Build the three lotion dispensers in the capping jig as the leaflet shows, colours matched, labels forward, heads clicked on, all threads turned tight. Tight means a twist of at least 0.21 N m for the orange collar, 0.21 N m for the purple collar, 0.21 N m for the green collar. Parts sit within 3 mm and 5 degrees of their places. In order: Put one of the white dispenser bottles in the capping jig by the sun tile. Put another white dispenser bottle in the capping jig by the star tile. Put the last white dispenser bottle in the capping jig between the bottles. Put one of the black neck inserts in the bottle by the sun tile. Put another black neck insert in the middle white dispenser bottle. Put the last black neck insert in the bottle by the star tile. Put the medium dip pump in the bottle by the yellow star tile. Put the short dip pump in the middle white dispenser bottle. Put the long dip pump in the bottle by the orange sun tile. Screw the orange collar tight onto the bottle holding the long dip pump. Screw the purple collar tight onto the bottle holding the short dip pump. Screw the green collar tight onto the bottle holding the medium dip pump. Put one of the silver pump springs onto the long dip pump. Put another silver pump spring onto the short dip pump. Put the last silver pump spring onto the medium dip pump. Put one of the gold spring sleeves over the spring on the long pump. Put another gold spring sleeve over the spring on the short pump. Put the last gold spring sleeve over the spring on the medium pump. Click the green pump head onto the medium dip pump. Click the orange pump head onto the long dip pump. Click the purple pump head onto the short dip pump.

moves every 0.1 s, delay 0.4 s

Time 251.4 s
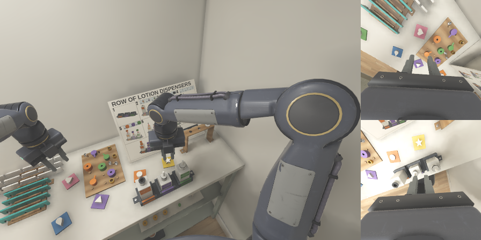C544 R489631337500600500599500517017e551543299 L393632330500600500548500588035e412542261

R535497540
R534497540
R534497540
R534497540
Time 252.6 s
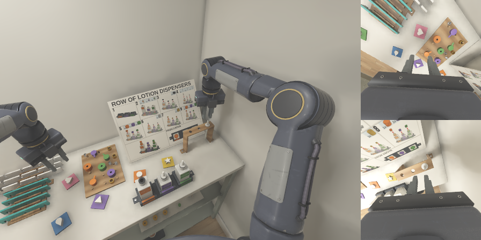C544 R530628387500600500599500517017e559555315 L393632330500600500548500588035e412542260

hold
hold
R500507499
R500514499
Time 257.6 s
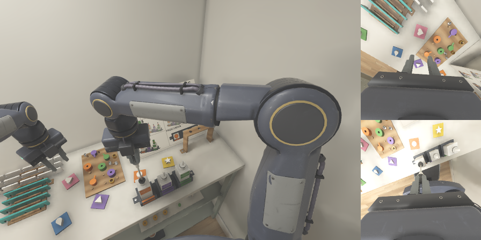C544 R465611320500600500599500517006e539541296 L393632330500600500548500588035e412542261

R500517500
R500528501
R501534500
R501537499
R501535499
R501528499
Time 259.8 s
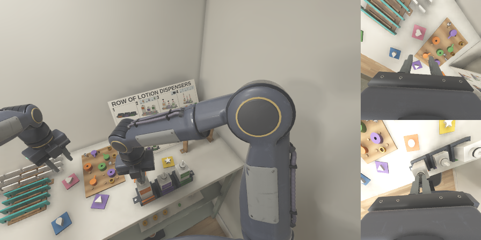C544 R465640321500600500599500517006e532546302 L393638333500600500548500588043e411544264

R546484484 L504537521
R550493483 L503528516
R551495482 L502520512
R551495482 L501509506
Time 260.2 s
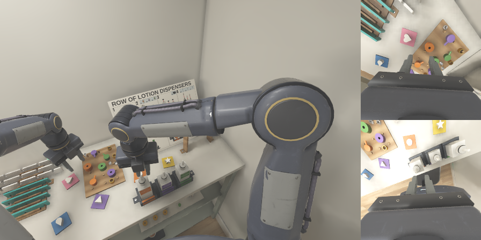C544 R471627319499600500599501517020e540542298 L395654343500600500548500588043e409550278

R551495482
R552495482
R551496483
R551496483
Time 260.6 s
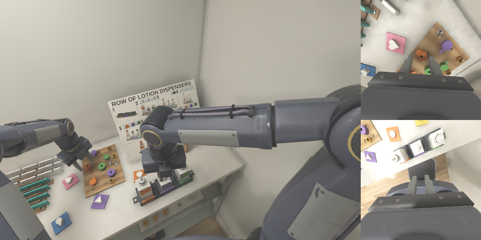C544 R491624312499600500599501517020e557538285 L395666350500600500548500588043e407558288

R550495483
R551495482
R551495482
R550495482
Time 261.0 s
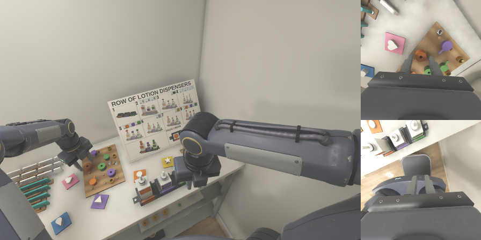C544 R512622305499600500599501517020e573538267 L395666350500600500548500588043e407559289

R551495483
R550495483
R547495484
R538496487
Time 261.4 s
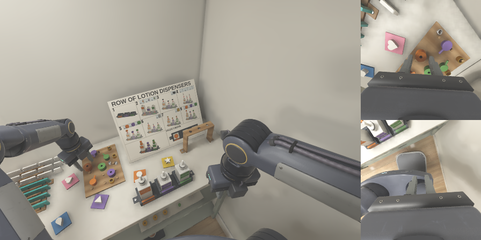C544 R530620299499600500599501517020e583544244 L395666350500600500548500588043e407559289

R527497491
R515498496
hold
hold
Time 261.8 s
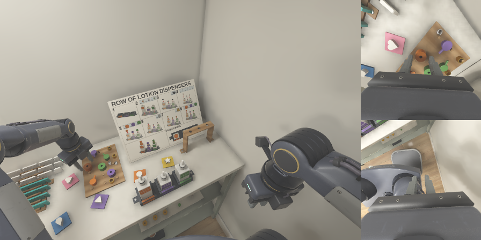C544 R550618292499600500599501517020e588554224 L395666350500600500548500588043e407559289

hold
hold
hold
L500499499
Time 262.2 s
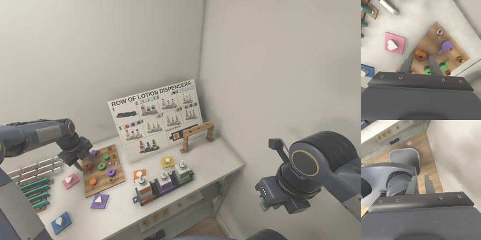C544 R557618290500600500599500517020e588558218 L395666350500600500548500588043e407559290

hold
L499499499
hold
L500499499
L501500499
L501504499
L500509499
L500511499
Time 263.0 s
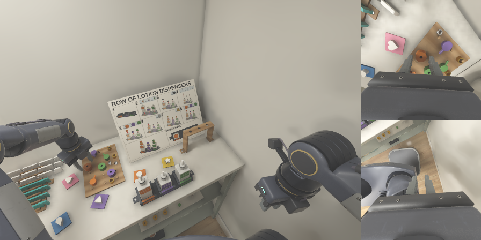C544 R557618290500600500599500517020e588558218 L395666350500600500548500588043e407559289

L500509499
L500505499
L500502499
hold
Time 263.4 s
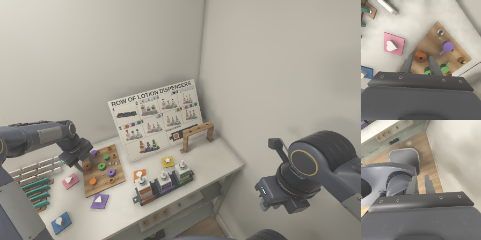C544 R557618290500600500599500517020e588558218 L395668350500600500548500588043e407559290

L500499499500500500478
hold
hold
hold
hold
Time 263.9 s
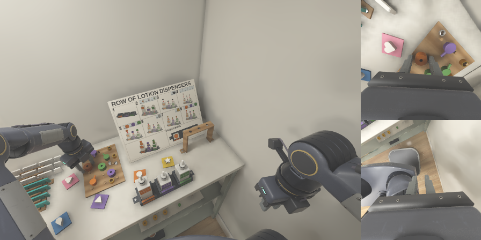C544 R557618290500600500599500517020e588558218 L395670350500600500548500588043e406561291

hold
hold
hold
hold
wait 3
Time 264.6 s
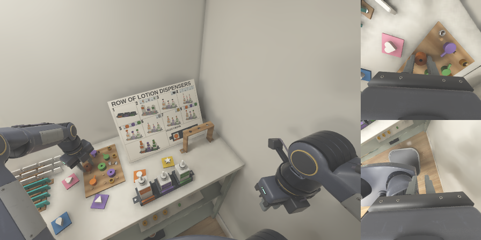C544 R557618290500600500599500517020e588558218 L395670350500600500548500588031e406561291

L501488499
L503475498500499500500
L511463495500497500500
L519458491500494500500
L529461487500490500500
L537469484500487500500
L544474481500486500500
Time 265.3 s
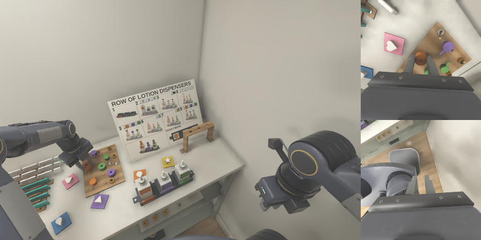C544 R557618290500600500599500517020e588558218 L395666350500600500547500588031e407558289

L545477480500485500500
L545479480500485499500
L545480481500485499500
L545480481499485500500
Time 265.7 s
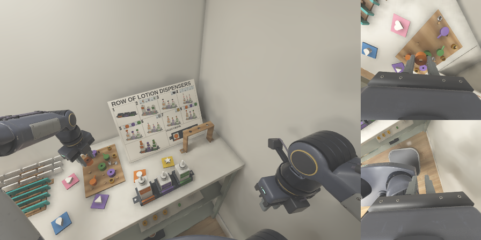C544 R557618290500600500599500517020e588558218 L406651345500600500536500593031e413549280

L546479481499485500500
L545479481500485499500
L543480481500485499500
L545479480500485500500
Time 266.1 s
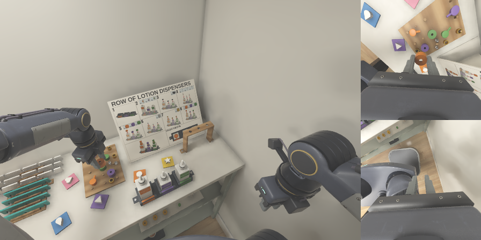C544 R557618290500600500599500517020e588558219 L422643338500600501518499598031e420542271

L545480481500485500500
L544485481500485500500
L540492483499486499500
L528504488500490499500
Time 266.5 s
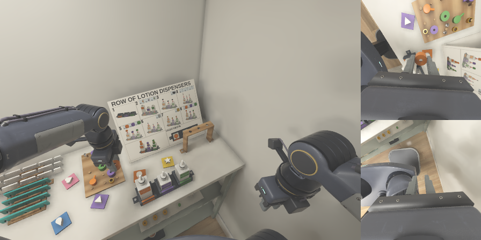C544 R557618290500600500599500517020e588558219 L443633330500600500494500600031e424538263

L512514495
L502512499500499500500
hold
hold
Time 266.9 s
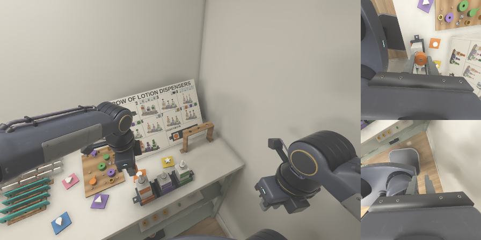C544 R557618290500600500599500517020e588558219 L459627323499600500475499597031e427537259

hold
L499500499
L499501499
L499508499
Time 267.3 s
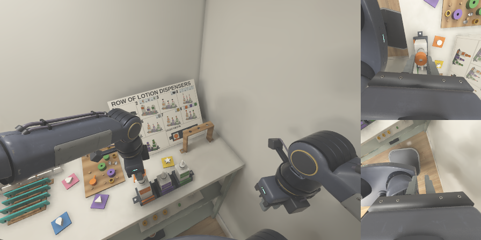C544 R557618290500600500599500517020e588558219 L465631321500600500469500595031e429537261

L499514500
L500516500e500502510
L500513499
L499511499
L499511498
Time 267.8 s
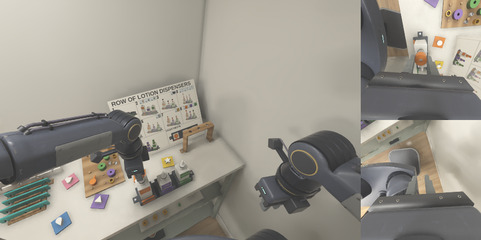C544 R557618290500600500599500517020e588558219 L464633321500600500469500595031e429537262

L500509498
L500506499
hold
hold
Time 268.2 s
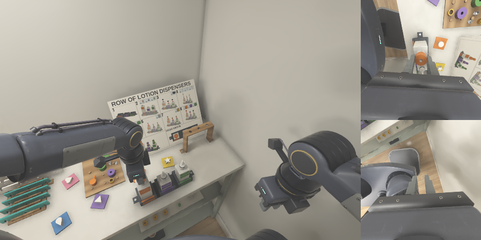C544 R557618290500600500599500517020e588558218 L464639321500600500469500595031e430537265

L499499500
L500496500
L500495499
hold
hold
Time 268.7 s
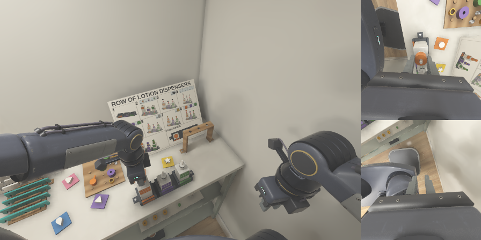C544 R557618290500600500599500517020e588558219 L464641321500600500469500595031e430538266

hold
hold
hold
L499500500
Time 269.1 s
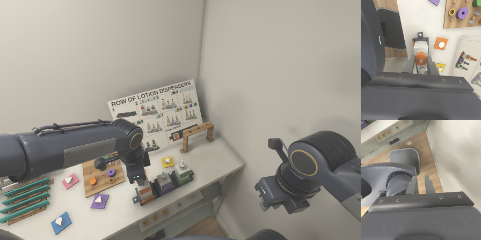C544 R557618290500600500599500517020e588558219 L464640321500600500469500595031e430537265

hold
hold
hold
L499502500
L499504500
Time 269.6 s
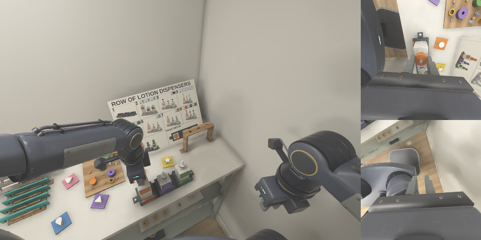C544 R557618290500600500599500517020e588558219 L464640321500600500469500595031e430538266

L499504500
L499503500
hold
hold
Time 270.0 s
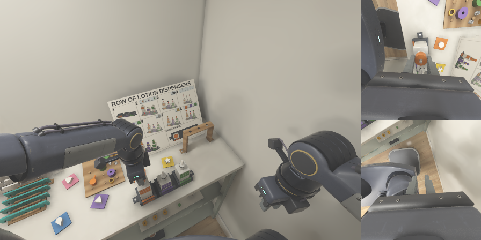C544 R557618290500600500599500517020e588558219 L464640321500600500469500595031e430538266

L500499500
L500496499
hold
L499497499
hold
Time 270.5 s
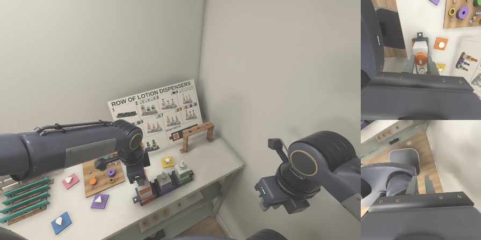C544 R557618291500600500599500517020e588558219 L464641321500600500469500595031e430538267

hold
L500500500
hold
L500502499
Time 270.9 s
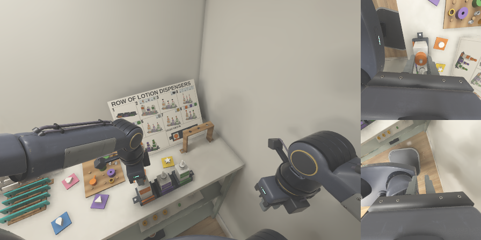C544 R557618290500600500599500517020e588558219 L464640321500600500469500595031e430538266

L500504499
L500504499
L499503499
L499503499
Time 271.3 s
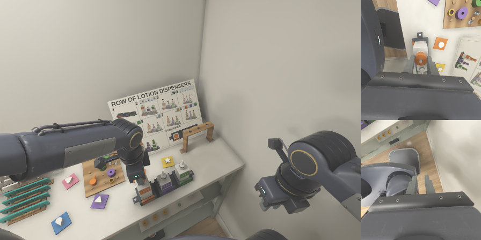C544 R557618290500600500599500517020e588558219 L464640321500600500469500595031e430538266

hold
hold
L499499499
L499496499
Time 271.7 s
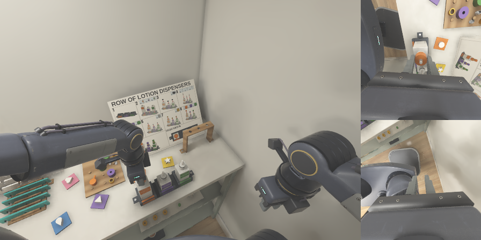C544 R557618290500600500599500517020e588558219 L464641321500600500469500595031e430538266

hold
hold
L500499500
hold
hold
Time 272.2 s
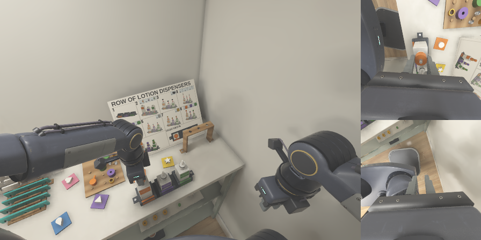C544 R557618290500600500599500517020e588558218 L464640321500600500469500595031e430538266

hold
L500501499
L500503499
L499504499
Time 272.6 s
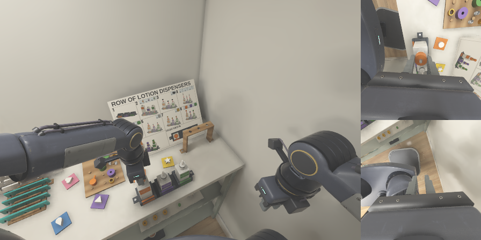C544 R557618290500600500599500517020e588558218 L464640321500600500469500595031e430538266

L499504499
hold
hold
L499499499
L499496499
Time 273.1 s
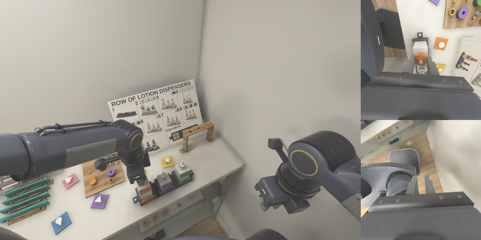C544 R557618290500600500599500517020e588558219 L464641321500600500469500595031e430538266

hold
hold
L500499500
hold
hold
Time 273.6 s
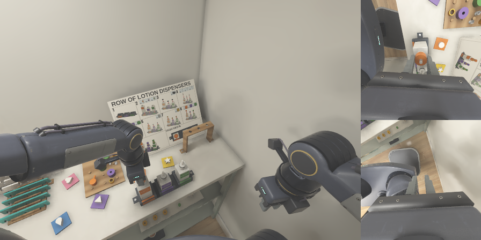C544 R557618290500600500599500517020e588558218 L464641321500600500469500595031e430538266

hold
L500502499
L500503499
L500504499
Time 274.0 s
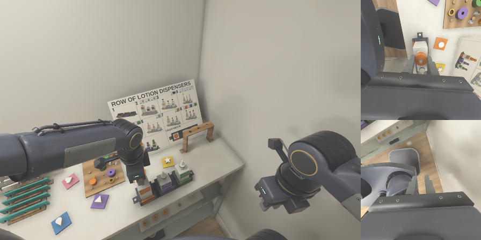C544 R557618290500600500599500517020e588558219 L464640321500600500469500595031e430538266

L500503499
hold
hold
L499499499
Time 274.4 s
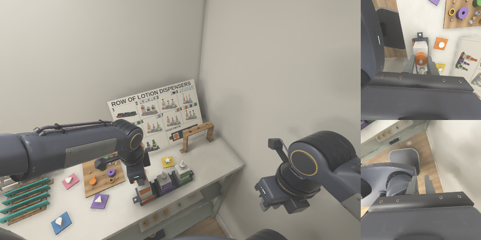C544 R557618290500600500599500517020e588558219 L464640321500600500469500595031e430538266

L499496499
L500496499
hold
L500499499
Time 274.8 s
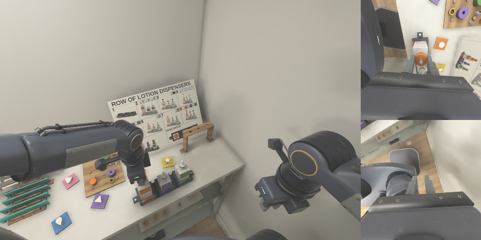C544 R557618290500600500599500517020e588558219 L464641321500600501469499595031e430538266

hold
hold
L499502500
L499504500
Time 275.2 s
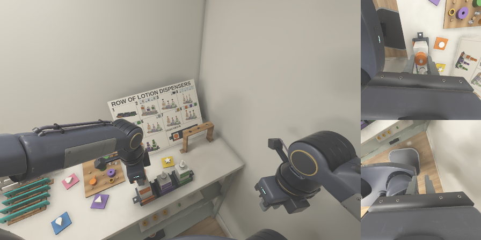C544 R557618290500600500599500517020e588558219 L464640321500600500469500595031e430537266

L500504500
L500503500
hold
hold
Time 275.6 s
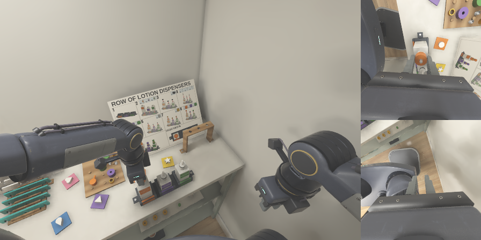C544 R557618290500600500599500517020e588558219 L464640321500600500469500595031e430538266

L499499499
L499496499
hold
hold
L500499500
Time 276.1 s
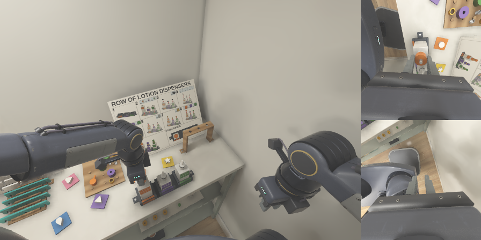C544 R557618291500600500599500517020e588558219 L464641321500600500469500595031e430538266

hold
hold
L499502499
L499504499
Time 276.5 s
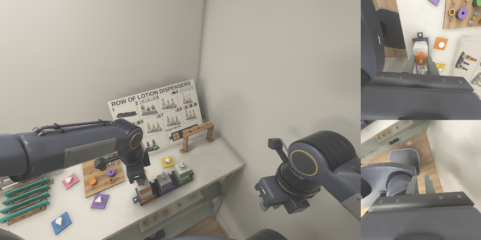C544 R557618290500600500599500517020e588558219 L464640321500600500469500595031e430538266

L499504499
L499503499
hold
hold
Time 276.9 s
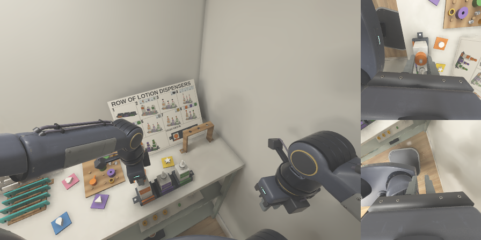C544 R557618290500600500599500517020e588558219 L464640321500600500469500595031e430538266

L499499499
L499496499
hold
L500497499
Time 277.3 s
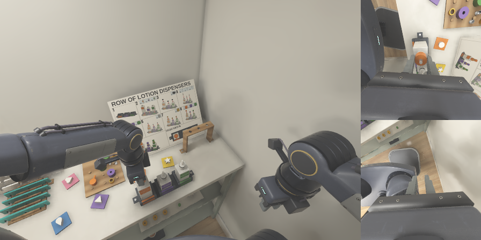C544 R557618290500600500599500517020e588558219 L464641321500600500469500595031e430538266

hold
L500499500
hold
hold
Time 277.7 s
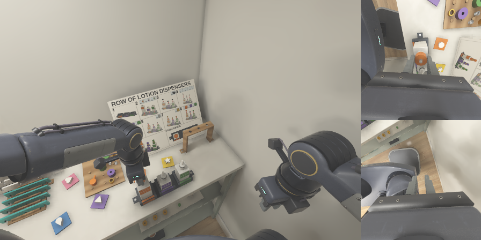C544 R557618290500600500599500517020e588558219 L464640321500600500469500595031e430538266

L500502500
L501504500
L501505500
L500503500
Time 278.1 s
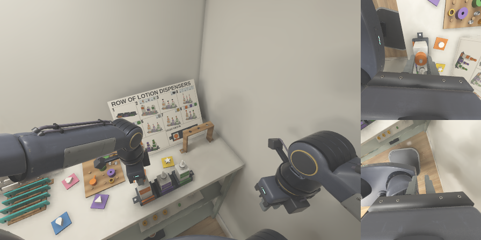C544 R557618290500600500599500517020e588558219 L464640321500600500469500595031e430537266

hold
hold
L500500499
hold
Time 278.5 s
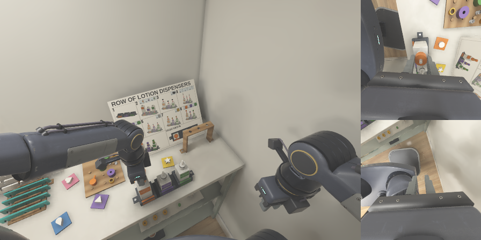C544 R557618290500600500599500517020e588558218 L465641321500600500469500595031e430538267

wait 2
L499502500
L499504500
L499505499
L500505499500503500500
L500503499500516500500
L500502500500532500500
